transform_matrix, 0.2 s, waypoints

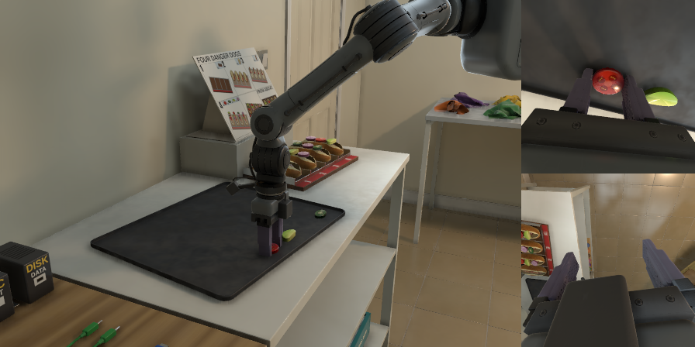R 391 -158 523, 0 0 -100, -50 -87 0, 94. L -75 704 17, 0 0 -100, 73 -68 0, 43. Base. Camera -1037 1004 529, 91 -26 -32, -28 -96 0
right matrix: 0.866 -0.501 0.000 0.391 -0.501 -0.866 -0.001 -0.158 0.000 0.001 -1.000 0.523; gripper: 0.094
left matrix: 0.684 0.729 -0.003 -0.075 0.729 -0.684 0.002 0.704 -0.001 -0.004 -1.000 0.017; gripper: 0.043
base: 0.000 0.000 0.000

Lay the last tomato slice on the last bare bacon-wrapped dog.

left matrix: 0.686 0.728 -0.003 -0.075 0.728 -0.686 0.003 0.704 0.000 -0.004 -1.000 0.021; gripper: 0.042
